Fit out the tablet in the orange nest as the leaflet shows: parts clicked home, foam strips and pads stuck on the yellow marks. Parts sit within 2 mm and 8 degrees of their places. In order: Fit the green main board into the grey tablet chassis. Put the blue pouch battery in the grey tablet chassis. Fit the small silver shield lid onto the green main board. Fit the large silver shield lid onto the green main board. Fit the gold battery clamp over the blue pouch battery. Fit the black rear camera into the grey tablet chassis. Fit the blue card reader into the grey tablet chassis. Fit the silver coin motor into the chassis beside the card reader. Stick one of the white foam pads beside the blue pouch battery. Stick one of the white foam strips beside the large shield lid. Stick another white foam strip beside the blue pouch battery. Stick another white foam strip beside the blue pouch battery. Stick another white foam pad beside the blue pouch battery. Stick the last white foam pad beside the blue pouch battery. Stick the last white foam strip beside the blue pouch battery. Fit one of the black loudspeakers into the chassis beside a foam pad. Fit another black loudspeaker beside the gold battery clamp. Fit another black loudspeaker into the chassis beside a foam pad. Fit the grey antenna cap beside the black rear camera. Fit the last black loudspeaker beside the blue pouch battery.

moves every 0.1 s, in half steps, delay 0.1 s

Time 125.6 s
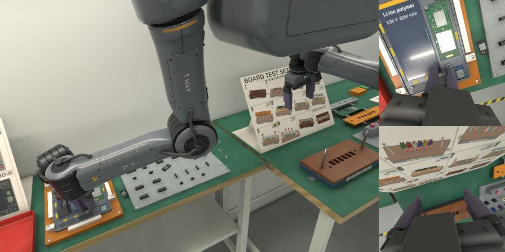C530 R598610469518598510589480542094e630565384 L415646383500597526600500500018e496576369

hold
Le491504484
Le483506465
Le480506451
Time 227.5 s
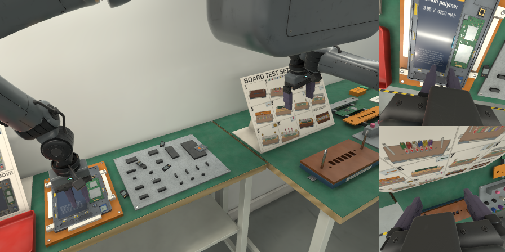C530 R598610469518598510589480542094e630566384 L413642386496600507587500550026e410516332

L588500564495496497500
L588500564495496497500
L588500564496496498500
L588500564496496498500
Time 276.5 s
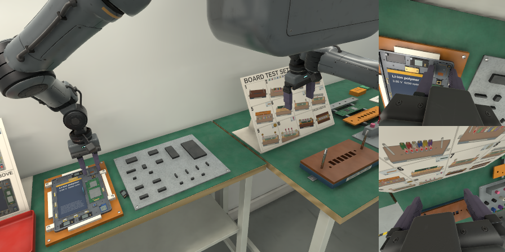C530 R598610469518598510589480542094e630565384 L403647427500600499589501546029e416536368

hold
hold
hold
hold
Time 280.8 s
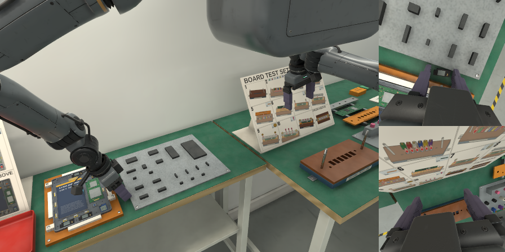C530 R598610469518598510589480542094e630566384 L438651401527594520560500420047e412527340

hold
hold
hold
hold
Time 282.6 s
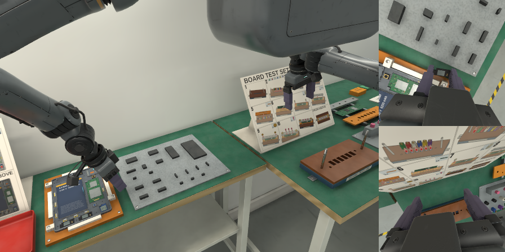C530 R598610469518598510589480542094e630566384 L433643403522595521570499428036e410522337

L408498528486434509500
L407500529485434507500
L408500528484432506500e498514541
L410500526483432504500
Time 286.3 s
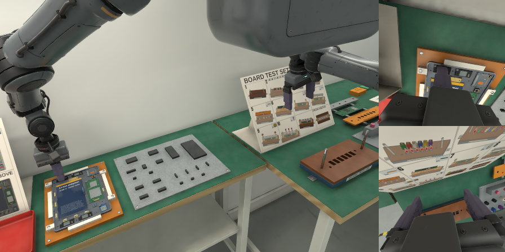C530 R598610469518598510589480542094e630566384 L379647417500600499589500546000e415534370

L501516502
L503518500
hold
hold
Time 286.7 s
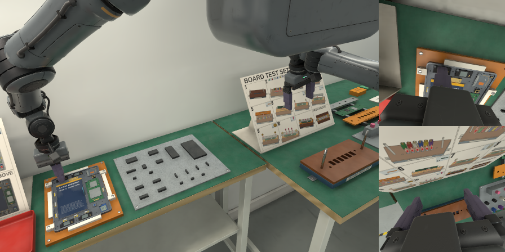C530 R598610469518598510589480542094e630566384 L379648418500600499589500546000e416535371

L500502500
L500486500501500502540
L502464499500502500540
L500446494500508500540
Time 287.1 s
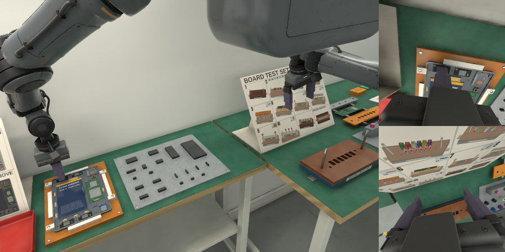C530 R598610469518598510589480542094e630566384 L380644417500600499589500545002e414533368

L505426490496530498540
L514414480490552495540e473442468
L528428458489564496540
L543452433487566498540
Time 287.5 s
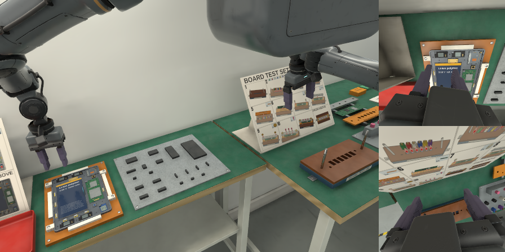C530 R598610469518598510589480542094e629566384 L382629414501600496598500520052e409525362

L555478417486566499535
L555492420488562502500
L544500437493540501500
L529500457497514500500
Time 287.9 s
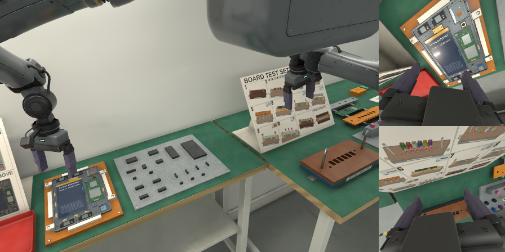C530 R598610469518598510589480542094e629566384 L393625397496599487596501473094e407516347

L513500478499502498500
hold
hold
hold
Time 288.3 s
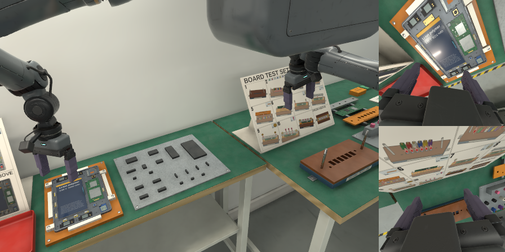C530 R598610469518598510589480542094e630566384 L396625393496599487595500470094e407515343

L502500499
hold
L500500500
hold
hold
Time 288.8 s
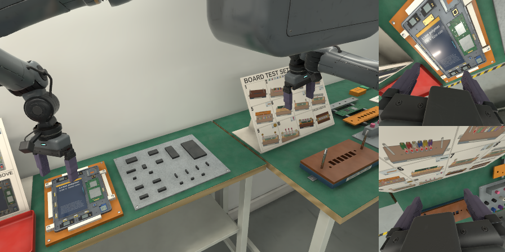C530 R598610469518598510589480542094e630566384 L396625393496599487595500470094e407515343

hold
hold
hold
hold
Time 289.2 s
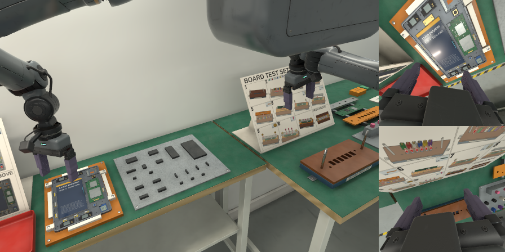C530 R598610469518598510589480542094e630566384 L396625393496599487595500470094e407515343

hold
hold
hold
hold
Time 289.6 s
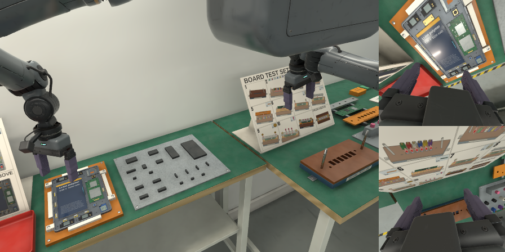C530 R598610469518598510589480542094e630566384 L396625393496599487595500470094e407515343

done
